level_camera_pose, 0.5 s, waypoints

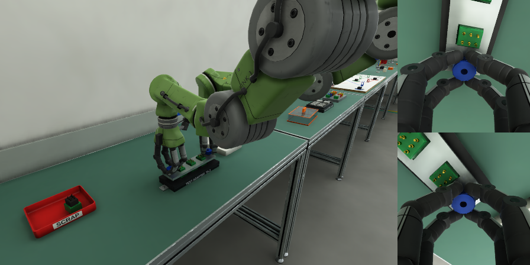R 33 398 763, 0 100 0, -13 0 99, 1, tips 19 -8 145, 18 9 145, -18 7 145, -18 -9 145. L -91 398 638, 0 100 0, 81 0 -59, 2, tips 19 9 145, 18 -9 145, -18 -7 145, -18 9 145. Base. Camera 459, 0 39 92, 100 0 0
R508600441500600500487500599001t500500500i500500500m500500500r500500500 L477599409500600500581500441002t500500500i500500500m500500500r500500500 B500500500

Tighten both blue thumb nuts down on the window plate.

R508599441500600500503500600000t499511494i500484492m500485492r500516492 L477599409500600500570500429000t499491496i500515493m500514493r500484492
